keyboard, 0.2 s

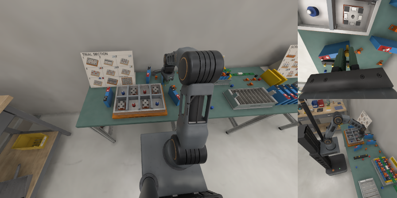R 129 549 534, 0 100 0, -34 0 94, 12. Base. Head -5 56. Camera 718, 0 83 56, 100 0 0

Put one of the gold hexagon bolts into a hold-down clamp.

> a40 f11 w2 q8 x12
